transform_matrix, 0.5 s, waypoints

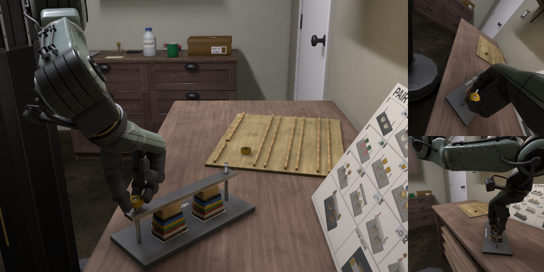R 442 -370 110, 0 0 -100, 22 98 0, 21, tips 20 36 148, 30 75 150, 8 76 149, -13 52 68. Base. Camera 737 -925 452, -27 90 -35, 96 28 -2
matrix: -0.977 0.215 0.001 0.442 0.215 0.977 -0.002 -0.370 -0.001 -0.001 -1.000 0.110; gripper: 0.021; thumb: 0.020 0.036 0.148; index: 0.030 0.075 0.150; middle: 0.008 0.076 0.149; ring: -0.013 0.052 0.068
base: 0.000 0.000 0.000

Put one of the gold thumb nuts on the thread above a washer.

matrix: -0.904 0.428 0.000 0.441 0.428 0.904 -0.002 -0.370 -0.001 -0.001 -1.000 0.108; gripper: 0.006; thumb: 0.021 0.047 0.146; index: 0.030 0.070 0.148; middle: 0.008 0.071 0.148; ring: -0.013 0.052 0.067
